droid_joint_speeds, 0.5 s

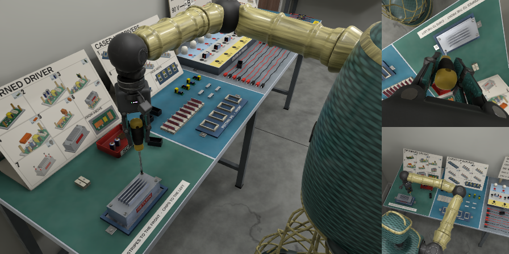R joints 91 13 95 104 -87 -95 136, 612 175 210, -1 0 -100, 71 70 -1, 31. Torso joints 635. Base. Camera 197 647 726, 37 -69 -62, -87 -49 3

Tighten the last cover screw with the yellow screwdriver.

[0.00, 0.00, 0.03, -0.01, 0.01, -0.03, -1.37, 0.77, -0.006, 0.000, 0.000, 0.000]
